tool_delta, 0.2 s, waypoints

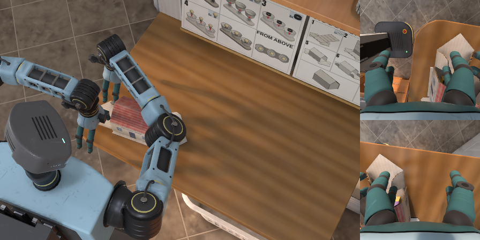R -274 1531 943, -5 100 6, 39 -3 92, 112, tips 18 -66 131, 19 66 131, -19 66 131, -19 -60 133. L -343 1530 776, -7 100 0, 38 3 92, 112, tips 19 66 131, 19 -66 131, -19 -66 131, -19 60 133. Camera 1582, -4 88 47, 100 5 0

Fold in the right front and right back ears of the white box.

R499535482494500500500i500499500m500499501r500495498 L498466482507501500500t500500500r500505498
